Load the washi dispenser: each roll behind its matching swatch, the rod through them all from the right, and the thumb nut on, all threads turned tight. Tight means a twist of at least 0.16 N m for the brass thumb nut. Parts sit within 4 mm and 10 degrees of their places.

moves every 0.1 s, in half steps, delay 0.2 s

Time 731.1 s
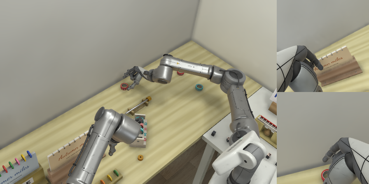C546 R503812566429568485478499598044t512509634i516592635m507547580r489543571e631776533 L483760424500600500583500444043t512490634i516408635m506453580r489456572e469730333

R498532506
R500514497
hold
hold
hold
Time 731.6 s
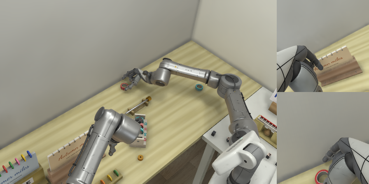C546 R502819570425564485482502598044t512509634i516592635m507547580r489543571e629781533 L483760424500600500583500444043t512490634i516408635m506453580r489456572e469730333

hold
R498496496
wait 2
R501498496
hold
Rt500499500i500498500
R501508498t501503500i500495500
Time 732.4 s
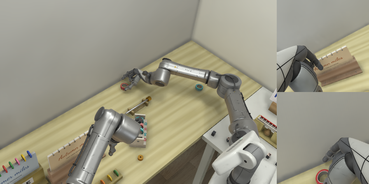C546 R502819569425564485482502598044t512509634i516592635m507547580r489543571e629781533 L483760424500600500583500444043t512490634i516408635m506453580r489456572e469730333

R501520498t501506500i500491500
R501522498t502509500i500490500
R501516496t502509500i500489500
R501508496t501508500i500489500
Rt501507500i500495500
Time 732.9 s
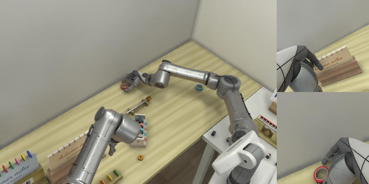C546 R502824570425564485482502598030t513518634i516580635m507547580r489543571e629783532 L483760424500600500583500444043t512490634i516408635m506453580r489456572e469730333

Rt501508500i500496500
Rt499500499i500496499
Rt500505498i501488497m500500497r500500497
Rt500512497i502482495
Rt500510499i501489498m500500496r500500497
